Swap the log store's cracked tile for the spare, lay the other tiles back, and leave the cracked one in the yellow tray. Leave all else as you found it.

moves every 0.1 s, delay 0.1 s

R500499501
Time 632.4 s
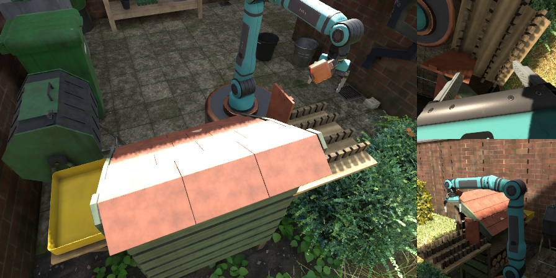C549 R627658465500600500586500449110

B505499500
B517498500
B533496501
R498499500 B546495501
B553494501
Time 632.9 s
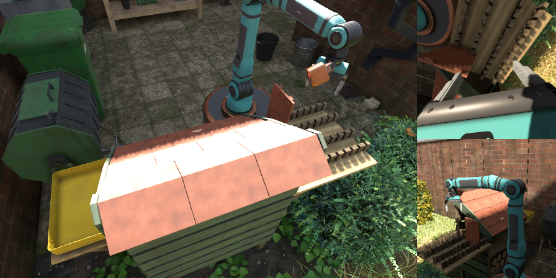C549 R621658457500600500586500449110

B553493500
B547494500
B536496501
B521498501
hold
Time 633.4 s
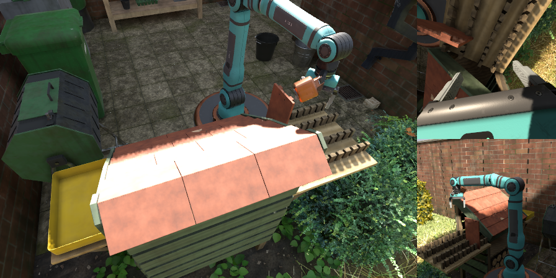C549 R607658438500600500586500449110

hold
hold
hold
hold
hold
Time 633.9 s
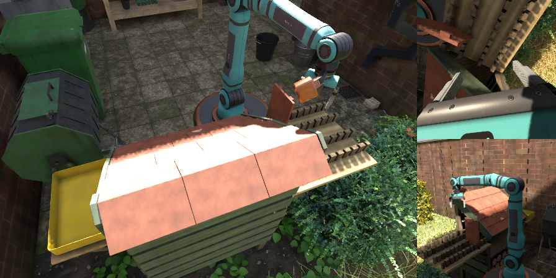C549 R606658437500600500586500449110

hold
hold
R500500500
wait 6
R499497503
hold
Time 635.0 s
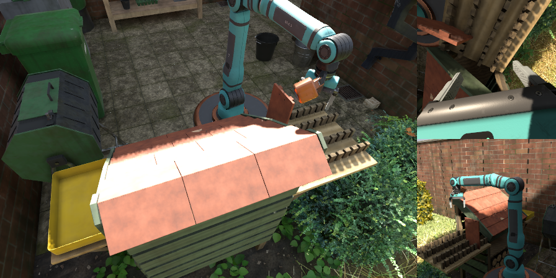C549 R606659437500600500586500449110

hold
R500499501
hold
R500498501500500500460
R499491498501498501460
